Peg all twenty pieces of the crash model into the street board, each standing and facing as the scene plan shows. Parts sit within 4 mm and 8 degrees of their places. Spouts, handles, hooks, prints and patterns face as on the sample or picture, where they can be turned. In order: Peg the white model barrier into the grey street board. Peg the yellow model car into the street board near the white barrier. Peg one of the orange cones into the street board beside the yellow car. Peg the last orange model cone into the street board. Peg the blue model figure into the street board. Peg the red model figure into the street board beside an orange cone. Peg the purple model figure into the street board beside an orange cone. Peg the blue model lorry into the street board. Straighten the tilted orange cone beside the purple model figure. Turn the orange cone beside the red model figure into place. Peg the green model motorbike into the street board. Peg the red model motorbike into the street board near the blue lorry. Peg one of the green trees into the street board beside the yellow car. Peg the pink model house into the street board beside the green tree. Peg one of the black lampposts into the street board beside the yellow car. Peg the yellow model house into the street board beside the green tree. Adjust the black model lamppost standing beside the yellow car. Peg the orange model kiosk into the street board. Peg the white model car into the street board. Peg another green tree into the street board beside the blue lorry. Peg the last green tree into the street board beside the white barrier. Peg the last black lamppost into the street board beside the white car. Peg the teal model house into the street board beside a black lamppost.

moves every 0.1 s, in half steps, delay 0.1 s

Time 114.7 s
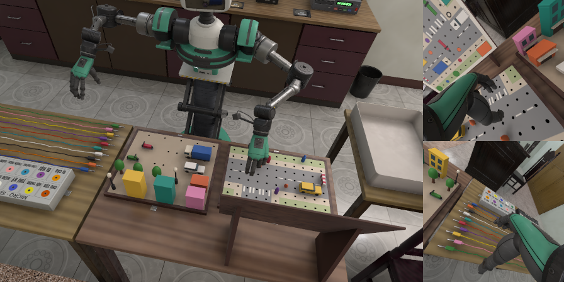C547 R372690498500600500465500407096t515488623i521606624m504606625r487607622l472604602e369656604 L544718426500600500516500599054t515488624i524419625m506419626r490460566l479461559e601670518

L395502553
L395502553
L395502553
L395502553
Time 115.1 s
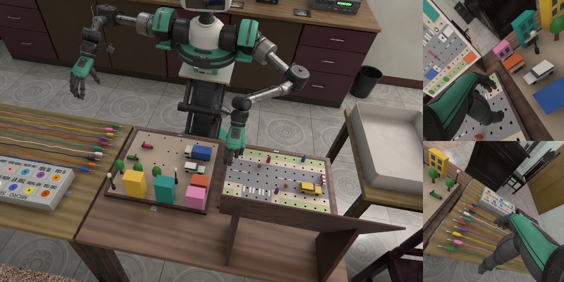C547 R372690498500600500465500406096t515488623i521606624m504606625r487607622l472604602e369656604 L522718437500600500517500599054t515488624i524419625m506419626r490460566l479461559e597672513

L395504553e448508463
L403506551e446506465
L415508543
L434514535
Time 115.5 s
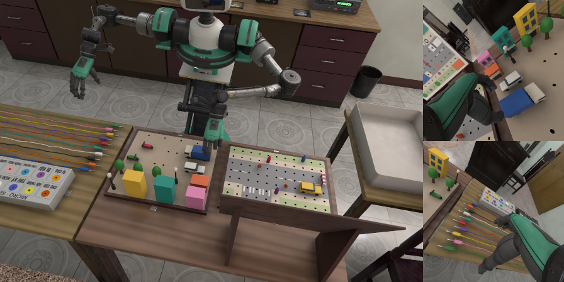C547 R372690498500600500465500406096t515488623i521606624m504606625r487607622l472604602e369656604 L502719448500600500517500599054t515488624i524419625m506419626r490460566l479461559e587674506

L452518525
L472518516
L488516506
L498510502
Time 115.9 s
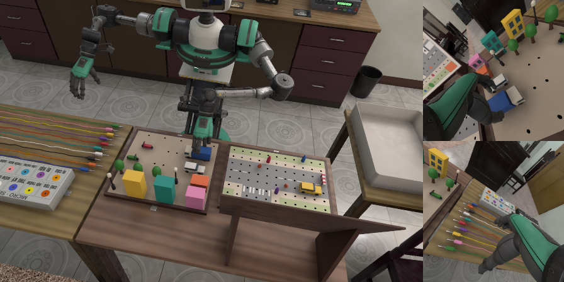C547 R372690498500600500465500406096t515488623i521606624m504606625r487607622l472604602e369656604 L493723453500600500517500599054t515488624i524419625m506419626r490460566l479461559e579677503

L500504500
hold
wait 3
L502506500
L502512500
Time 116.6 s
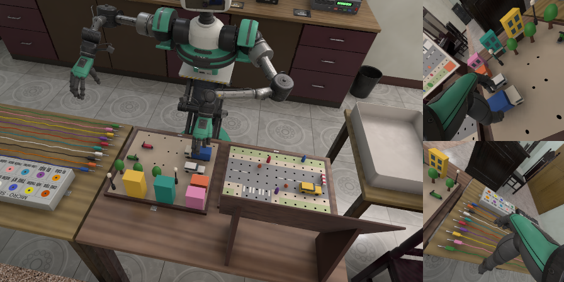C547 R372690498500600500465500406096t515488623i521606624m504606625r487607622l472604602e369656604 L493723453500600500517500599054t515488624i524419625m506419626r490460566l479461559e579678503

L500522500
L500528500t500496500i500503500m500503500
L500528500t500494500i500505500m500505500
L500522500m500505500
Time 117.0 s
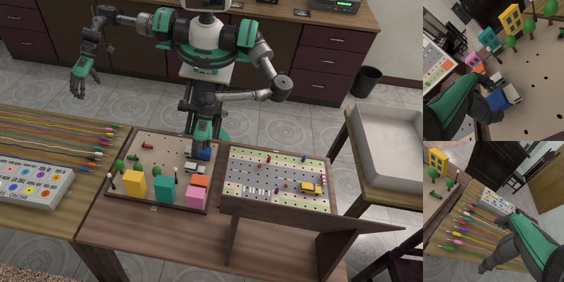C547 R372690498500600500465500406096t515488623i521606624m504606625r487607622l472604602e369656604 L493727453500600501517499599054t515488624i524419625m506419626r490460566l479461559e579679504

L500512500t500496500i500505500m500505500
Lt500496500i500505500m500505500
Li500505500m500505500
Lt500501500i500501500m500501500
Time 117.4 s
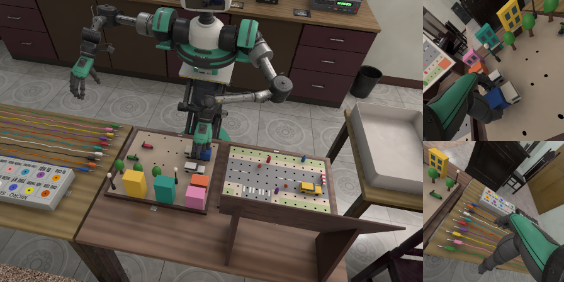C547 R372690498500600500465500406096t515488623i521606624m504606625r487607622l472604602e369656604 L493731453500600501517499599041t515482624i524426626m506426626r490460566l479461559e579681504

Lt500493499i499504499m500504498r500500499l500499499
Lt501485497i499507498m500507497r500500497l501499498
Lt501479496i499510498m500509497l501500497
Lr500500497l501500497
L500494500t502480495i499510498m500510497r500500497
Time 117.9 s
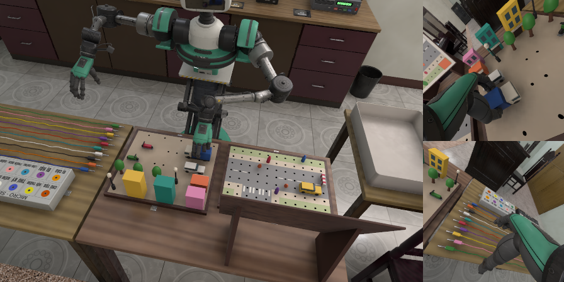C547 R372690498500600500465500406096t515488623i521606624m504606625r487607622l472604602e369656604 L493731453500600501517499599039t515481624i524427625m506427625r491460564l479461558e579681504

L500488500l500500498
L500476500r500500497l500500498
L502464500l500500498e502480496
L516454498r499500497l500499498
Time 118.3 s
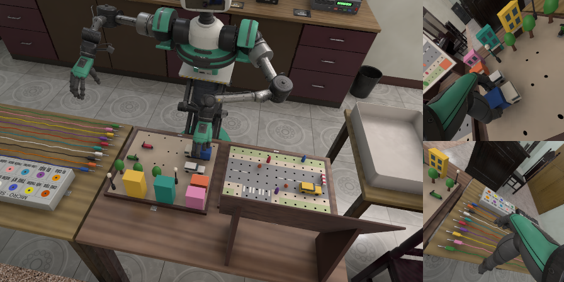C547 R372690498500600500465500406096t515488623i521606624m504606625r487607622l472604602e369656604 L493729453500600501517499599038t515480624i524427625m506427625r491460561l479461555e579680504

L536452496
L566458491
L592466487r500499499l500499498
L606476483
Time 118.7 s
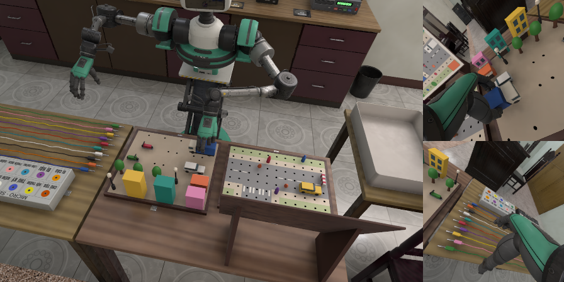C547 R372690498500600500465500406096t515488623i521606624m504606625r487607622l472604602e369656604 L500720452500600500517500599038t516480624i524427625m506427625r490460558l479460553e585675506

L610486483e571476551
L610492483t501481496r500499499l500499499e567476555
L610494485e559480557
L608496485e553478557
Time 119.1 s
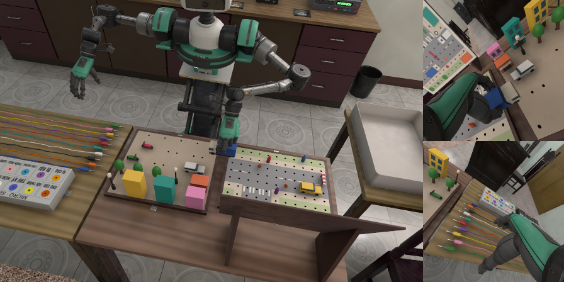C547 R372690498500600500465500406096t515488623i521606624m504606625r487607622l472604602e369656604 L522717448500600500517500599038t516480624i524427625m506427625r490459557l478459551e600671516

L608498483r500498499
L610498483500498498500
L610496483
L610496483
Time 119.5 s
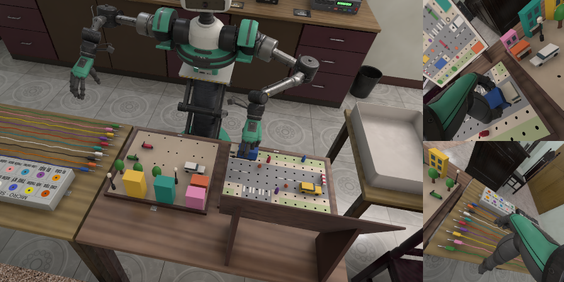C547 R372690498500600500465500406096t515488623i521606624m504606625r487607622l472604602e369656604 L541716445500600500517500599038t515480624i524427625m506427625r490458556l478458551e610667528

L608496485
L608498485
L608500483
L608506483
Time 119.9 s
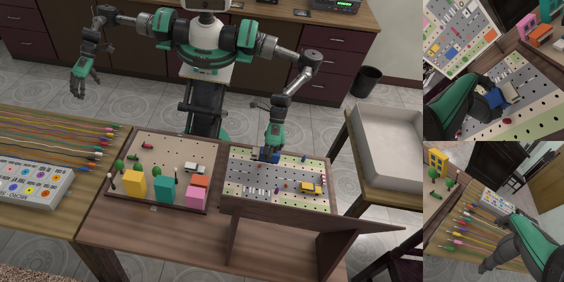C547 R372690498500600500465500406096t515488623i521606624m504606625r487607622l472604602e369656604 L567716441500600500516500599038t515480624i524427625m506427625r490457556l478458550e615664537

L606510483
L592520487500500500500
L574526489
L548532493
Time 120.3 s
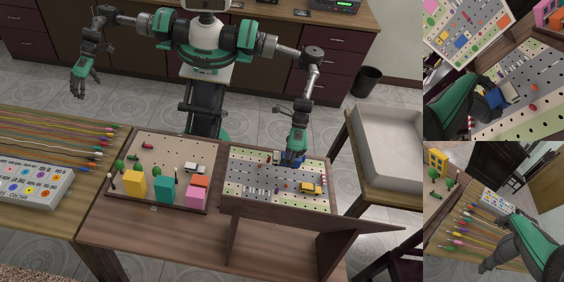C547 R372690498500600500465500406096t515488623i521606624m504606625r487607622l472604602e369656604 L588718437500600500516500599038t515480624i524427625m506427625r490457556l478458550e617663542

L526532496
L508524500
L500514500
L498504500
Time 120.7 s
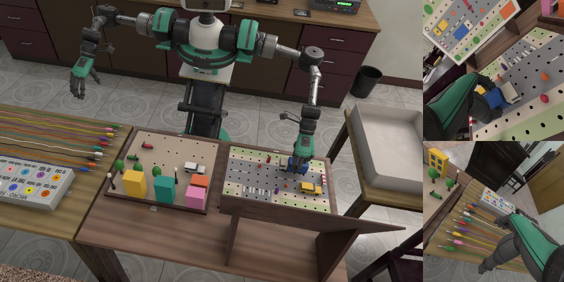C547 R372690498500600500465500406096t515488623i521606624m504606625r487607622l472604602e369656604 L595725436500600500516500599038t515480624i524427625m506427625r490457556l478458550e617664542

hold
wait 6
L500496502
hold
hold
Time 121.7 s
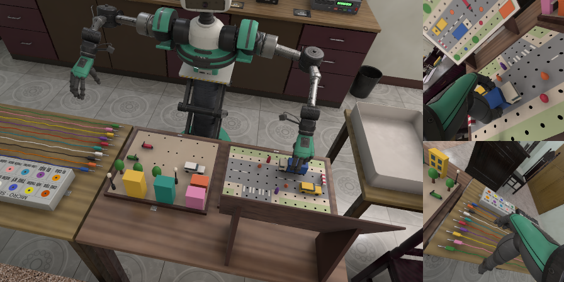C547 R372690498500600500465500406096t515488623i521606624m504606625r487607622l472604602e369656604 L595725436500600500516500599038t515480624i524427625m506427625r490457556l478458550e617664542

hold
L500500500500502500500
L502502500
L502504500
L500506500
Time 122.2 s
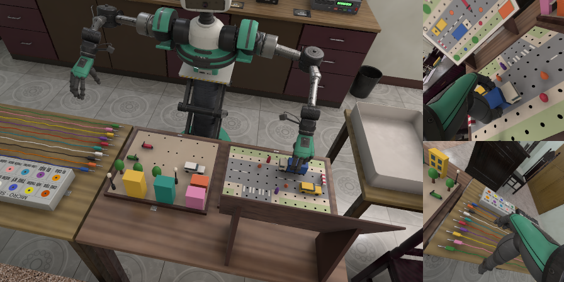C547 R372690498500600500465500406096t515488623i521606624m504606625r487607622l472604602e369656604 L595726436500600500517500599038t515480624i524427625m506427625r490457556l478458550e617664542

L500510500
L500510502
L500508502
hold
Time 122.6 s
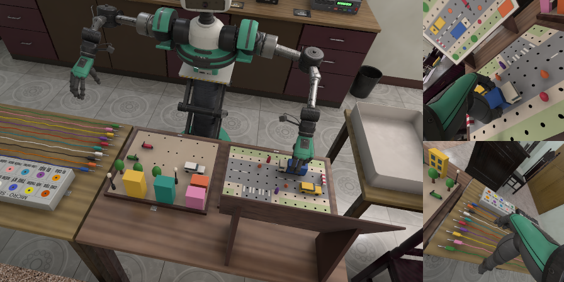C547 R372690498500600500465500406096t515488623i521606624m504606625r487607622l472604602e369656604 L595728436500600500517500599038t515480624i524427625m506427625r490457556l478458550e617664541

hold
hold
hold
L500504500t501475493i499513497m499512497
L500510500500500498500t501473493
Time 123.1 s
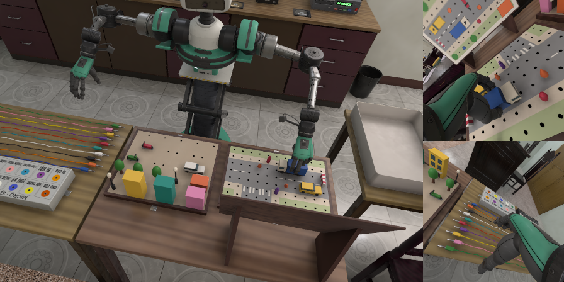C547 R372690498500600500465500406096t515488623i521606624m504606625r487607622l472604602e369656604 L595728436500600500517500599038t515480624i524427625m506427625r490457556l478458550e617664541

L500516500i499514497m499513496
L500518502
L502514502
Lt503473492
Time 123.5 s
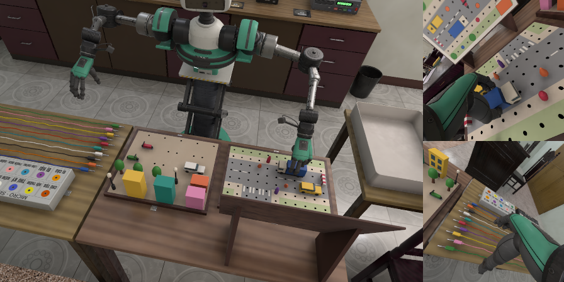C547 R372690498500600500465500406096t515488623i521606624m504606625r487607622l472604602e369656604 L595730436501600500517500599037t515480624i524427625m506427625r490457556l478458550e617665541

L502506502
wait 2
L500504500t501486498i499507499m500507499
L500500500t500500501i500501500m500501500
Lt500501500i500499500m500499500
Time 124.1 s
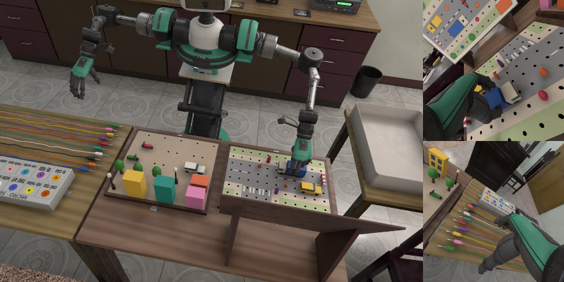C547 R372690498500600500465500406096t515488623i521606624m504606625r487607622l472604602e369656604 L595731436501600500517500599038t515480624i524427625m506427625r490457556l478458550e617665541

Lt500501500i500498500m500498500
L500500500t500501500i500498500m500498500
L500496500t500502500i500497500m500497500
L500484500t500506500i500495500m500495500r500501504l500501503
L500468498t500505500
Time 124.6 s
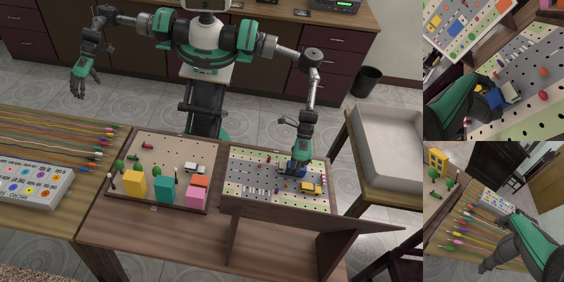C547 R372690498500600500465500406096t515488623i521606624m504606625r487607622l472604602e369656604 L595730436501600500517500599044t515483624i524424625m506423626r490457556l478458550e617665541

L498446492502498498500t500503500r500502507l501502506
L492432486504494496500l500501503
L486438472508486494500i499500500r499500503
L480458458510480490500t500496500i499503500m501503500r500501504l500501504e473504444
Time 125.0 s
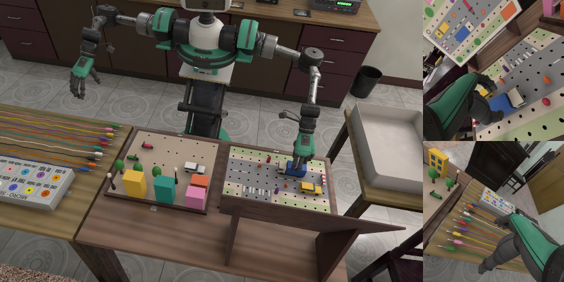C547 R372690498500600500465500407096t515488623i521606624m504606625r487607622l472604602e369656604 L594719434503600502514498599052t515487624i524420625m506420626r490459563l478460556e617664540

L477486448512478490500t500490500i500509500m501509500l501501504
L477508446512476488500t500488500i500512500m500512500
L477526448514476490500t501496500i500502500m500502500
L477532448514478490500t501488498i499505499m500506498r500499498l500499498
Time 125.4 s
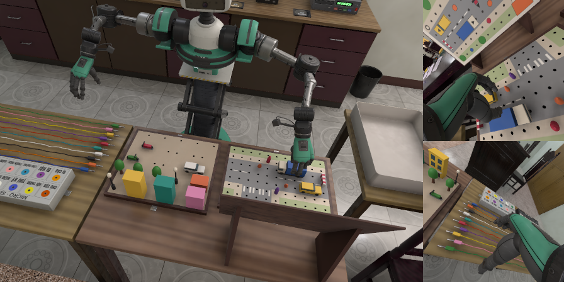C547 R372690498500600500465500407096t515488623i521606624m504606625r487607622l472604602e369656604 L590718424509599512497488599033t515477625i524429625m506429626r490460566l479461560e609666527

L481534454512480492500t500498500i500503500m500503500r499500500l500499500
L482534462510484492500t500495499m500504499
L488532472506488494500t501488497i499508499m499508498r500500498l500500499
L490530480504492496500t500499500i500501500m500501500r501500500l500501500
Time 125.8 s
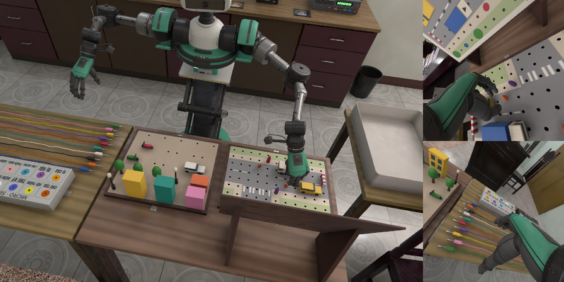C547 R372690498500600500465500406096t515488623i521606624m504606625r487607622l472604602e369656604 L586723417511597521485481597026t515473624i524432625m506432625r490460566l478460559e597669513

L496524490t500493498i500504499m500504499r500500498l501500499
L498516496500498498500t499508502i501497501m500497502r500500502l501500501
hold
L500502502500500500500m500497501
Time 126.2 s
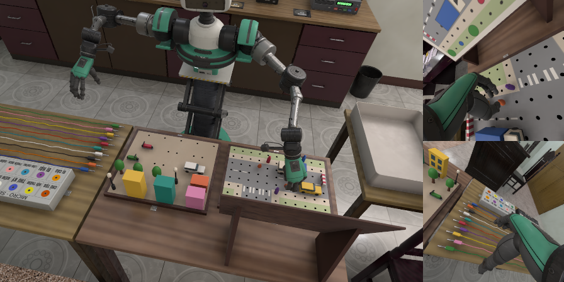C547 R372690498500600500465500406096t515488623i521606624m504606625r487607622l472604602e369656604 L585728414513596523480479596019t515469623i524435625m506435625r490460565l479461559e592671509

hold
hold
hold
L502506500502500500500
L502514502506500500500
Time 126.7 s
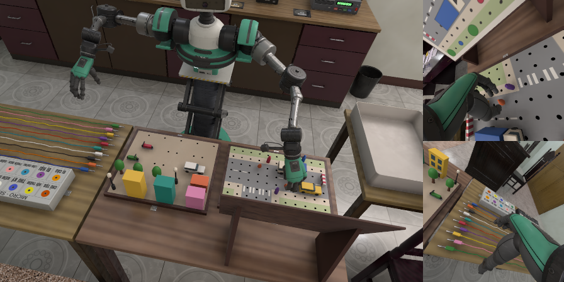C547 R372690498500600500465500406096t515488623i521606624m504606625r487607622l472604602e369656604 L585729414513596523481479596026t515474624i524433626m506433625r490460566l479461559e592671509

L502522504
L504524506t500497500i500504500m500502500
L504520506t500495500i500506500m500505500
L502516506t500495500i500506500
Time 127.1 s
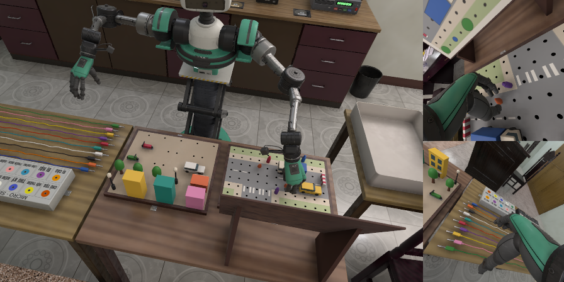C547 R372690498500600500465500406096t515488623i521606624m504606625r487607622l472604602e369656604 L586733415513596526481477595023t515473624i524435626m506433625r490460566l479461559e591672509

Lt500495500i500506500m500505500
Lt500496500i500506500m500505500
Lt500496500i500506500m500505500
Lt500496500i500506500m500505500
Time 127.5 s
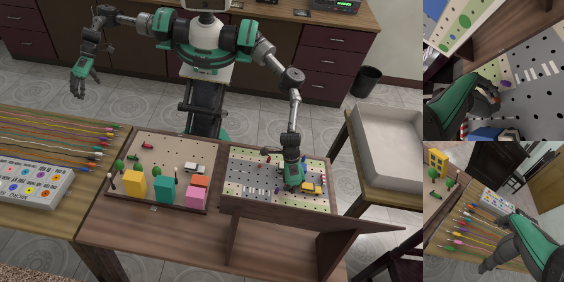C547 R372690498500600500465500406096t515488623i521606624m504606625r487607622l472604602e369656604 L586735416513596526481477595010t515467624i524442626m506440625r490460566l479461559e591673509

L502500500t500496500i500507499m500505500
Lt500498499i499503499m500501499
Lt501493497i498504498m500503498r500500498l500500499
Lt501487495i498505497m500505496r500500497l500500497
Lt501486495i498507497m500506497
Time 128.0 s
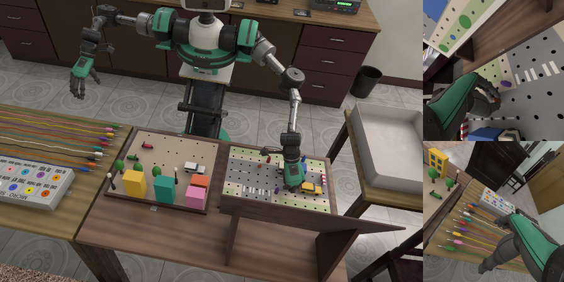C547 R372690498500600500465500407096t515488623i521606624m504606625r487607622l472604602e369656604 L586734415513596526481477595006t515466625i524446626m506442626r490460566l479461559e591673509

Lt501491497i499504498m500504498r500500497
Lt501492498r500500497l501499498
Lm499505498l501499498
Lr500500497l501499498
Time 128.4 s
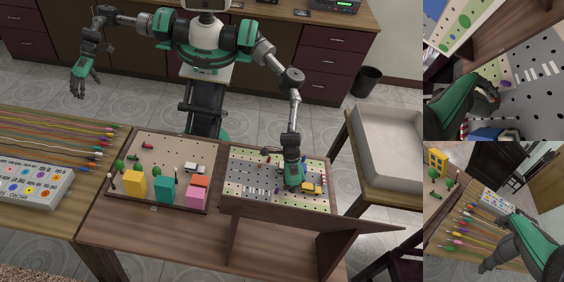C547 R372690498500600500465500406096t515488623i521606624m504606625r487607622l472604602e369656604 L586735415513596526481477595005t515464624i524446625m507442625r490460562l479460556e591673509

Lr500500497l500500498
L502498502496500502500
L502498506486500506500t500491497r500499497l500500498
L504498510478498510500
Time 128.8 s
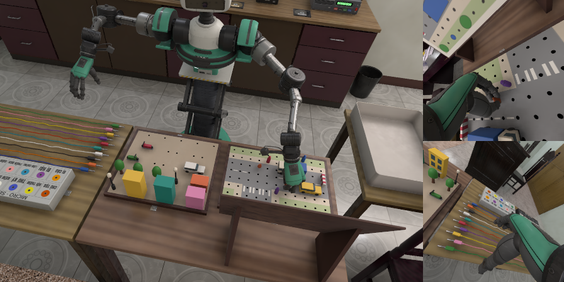C547 R372690498500600500465500406096t515488623i521606624m504606625r487607622l472604602e369656604 L586735416512596524481478596005t515464624i524446625m506442625r490460559l479460553e592673510

L506498514474500514500t501490496i499506498m500506497l500499498
L506498514474500514500t501489497i498507498m500507497r499499499
L504498514476500512500i498508497m500508496
L502502512482500510500r499499499
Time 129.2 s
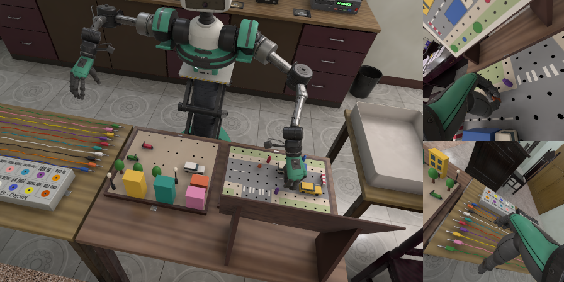C547 R372690498500600500465500406096t515488623i521606624m504606625r487607622l472604602e369656604 L586734417504600509482492598004t515462623i524445625m506442625r490459557l479459551e602673519

L500506508r500498499
L500508504t501489496
hold
hold
hold
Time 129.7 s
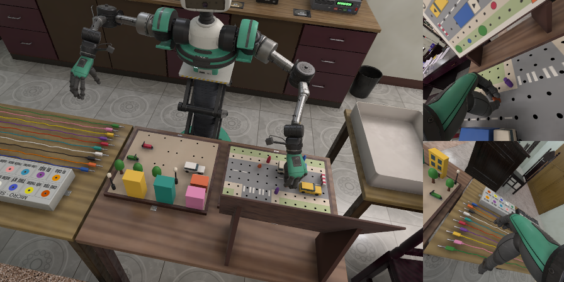C547 R372690498500600500465500406096t515488623i521606624m504606625r487607622l472604602e369656604 L587734418500600500482500598004t515463624i524446625m506442625r490457556l478459551e605673523

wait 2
L498510504
L498514506
L498516506
L498518506
hold
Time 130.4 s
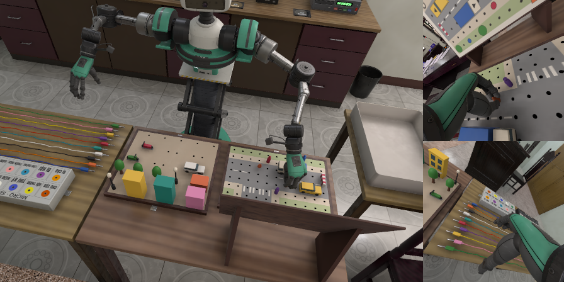C547 R372690498500600500465500406096t515488623i521606624m504606625r487607622l472604602e369656604 L586735418500600499482501598004t515462624i524446625m506441625r490457556l478459551e606673523

hold
L500516504
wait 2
L500520506
L498526506e498498496
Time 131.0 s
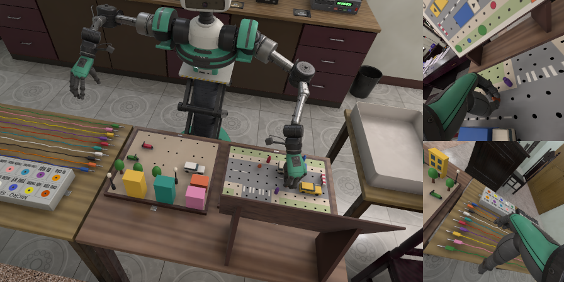C547 R372690498500600500465500406096t515488623i521606624m504606625r487607622l472604602e369656604 L586735418500600499482501598004t514462624i524446625m506441625r490457556l478459551e606673523

L498530506
L500532506i498505498
hold
Li498506498m500508497
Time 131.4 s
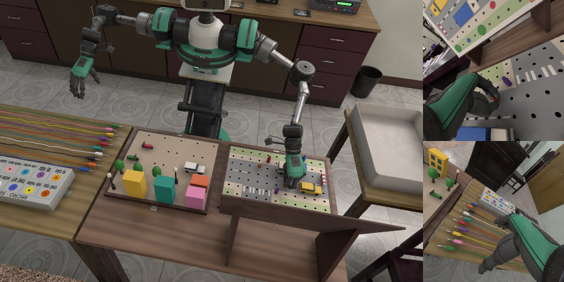C547 R372690498500600500465500406096t515488623i521606624m504606625r487607622l472604602e369656604 L586736418500600499482501598004t513462623i524447625m506440625r490457556l478459551e606673523

hold
hold
hold
L502528504504514500500
L502530506504526500500
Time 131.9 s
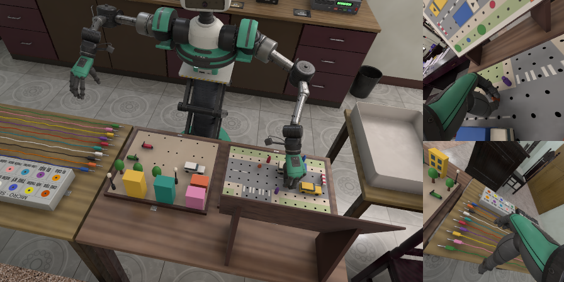C547 R372690498500600500465500406096t515488623i521606624m504606625r487607622l472604602e369656604 L586736418500600499482501598004t513462623i523446625m506440625r490457556l478459551e606673523

L502532506504534500500
L502532506504536498500
L502532506504536498500
L502530506504534500500
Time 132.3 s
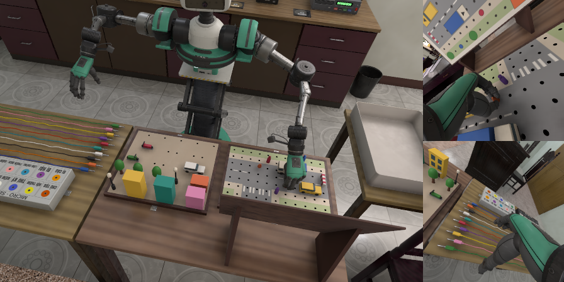C547 R372690498500600500465500406096t515488623i521606624m504606625r487607622l472604602e369656604 L586737419500600498502502600004t513462623i523447625m506440625r490457556l478459551e606673524

L502530504504522500500
hold
hold
hold
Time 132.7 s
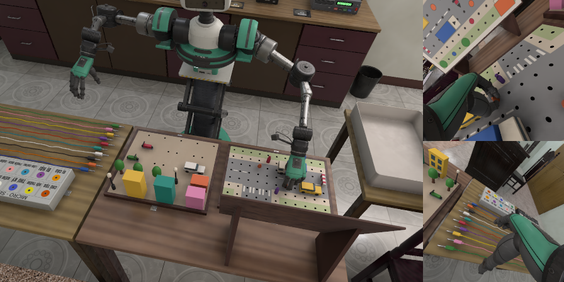C547 R372690498500600500465500406096t515488623i521606624m504606625r487607622l472604602e369656604 L586737419500600498518502598004t514463623i523446625m506440625r490457556l478459551e606674524

hold
L500514502
L498500498506500500500t502491497i499505498m500506498
L498500498t501497499i500502499m500502499
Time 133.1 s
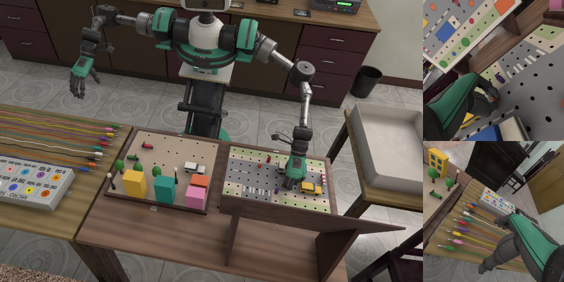C547 R372690498500600500465500407096t515488623i521606624m504606625r487607622l472604602e369656604 L586737419500600498518502598004t514462623i523446625m506440625r490457556l478459551e606674524

L498500498t500501500i500499500m500499500
Lt500501500i500498500m500498500
Lt500502500i500498500m500497500
Lt500502500i500497500m500497500
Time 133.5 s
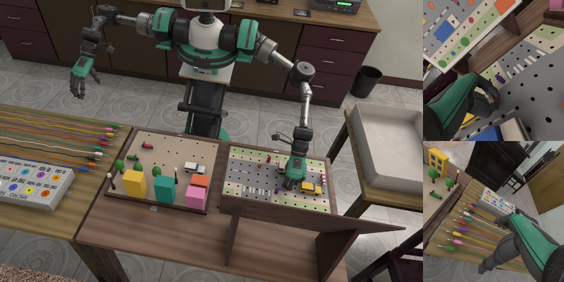C547 R372690498500600500465500406096t515488623i521606624m504606625r487607622l472604602e369656604 L586737418500600500517500598007t513465624i524445625m506439625r490457556l478459551e606674524

Lt500506500i500492500m500494500r500501501l500501501
Lt501507500i500490500r500500503l501502503
Lm500497500r500501504l500502505
Lt501503501i500495501r500500505
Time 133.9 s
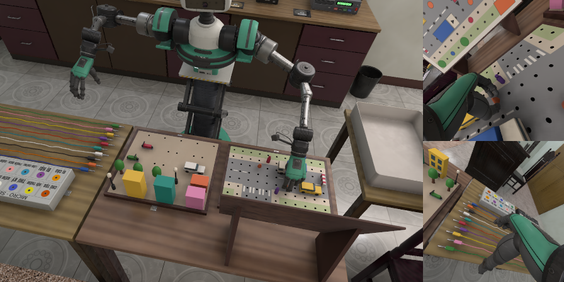C547 R372690498500600500465500406096t515488623i521606624m504606625r487607622l472604602e369656604 L586737418500600500517500598020t514471624i524437625m506434625r490457558l479460553e606674523

Lr500502506
Lr500501503l501500502
Lt501500500r500500502
L500498502r500500502l501500502
L500496502l500500502
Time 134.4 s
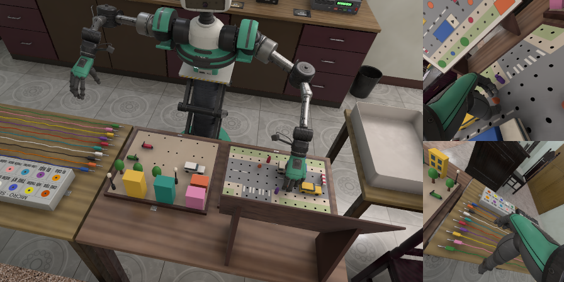C547 R372690498500600500465500406096t515488623i521606624m504606625r487607622l472604602e369656604 L586737418500600500517500598024t514472625i524434626m506433625r490459563l479461557e606674523

L500486502
L496472502502498500500r500501501l500500502
L490456508502494498500l500500501
L482446514504488498500t500501500i500499500m500499500
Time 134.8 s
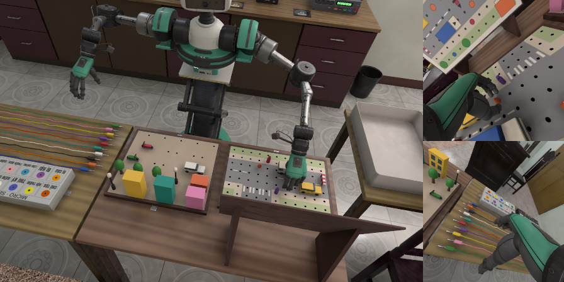C547 R372690498500600500465500406096t515488623i521606624m504606625r487607622l472604602e369656604 L586734419500600501517499599024t515472624i524434626m506433625r490459566l479461559e606673524

L476446522506480498500
L468456528508476498500
L464470530510474498500
L462480530510472500500
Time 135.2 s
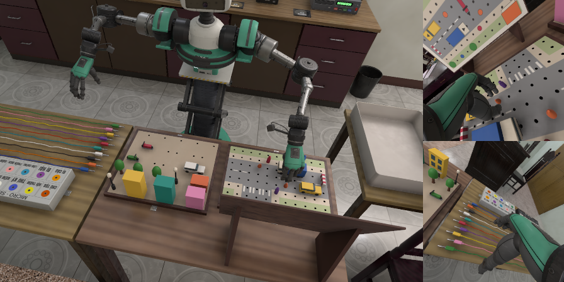C547 R372690498500600500465500406096t515488623i521606624m504606625r487607622l472604602e369656604 L582725422501600504507496600025t515473624i524433626m506433625r490460566l478461560e608669525

L462486528510472500500
L464490530510472500500
L464494530510474500500e492494488
L464498530510474500500e492494488
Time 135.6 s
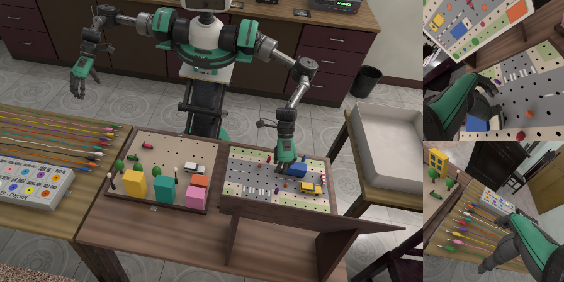C547 R372690498500600500465500406096t515488623i521606624m504606625r487607622l472604602e369656604 L573721429499599511485489598026t515473624i524433626m506432625r490460566l478461560e608668525

L464502530510474500500
L464508530510474502500
L468516526510476502500
L474524522508480502500
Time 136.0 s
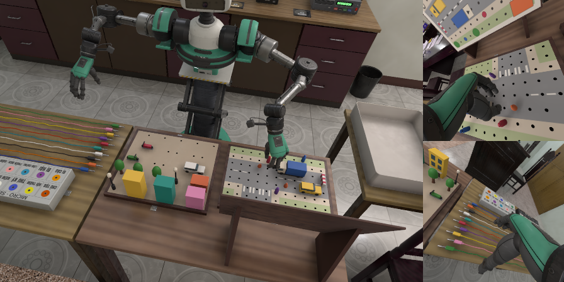C547 R372690498500600500465500406096t515488623i521606624m504606625r487607622l472604602e369656604 L567721435497599516469483594026t515473624i524433626m506432625r490460566l478461560e606668522

L482530516506488502500
L490532510504494500500
L496526504502496500500
L500516500
